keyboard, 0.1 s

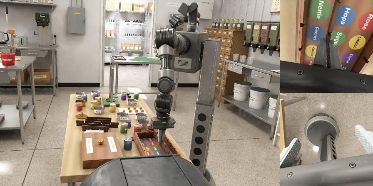R 274 242 2343, 0 100 0, 79 0 62, 110. L 140 571 1198, 0 100 0, -98 0 -22, 4. Base. Camera 625, 2 26 96, 100 -6 0

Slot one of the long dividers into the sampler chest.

L> a1 f2 x4
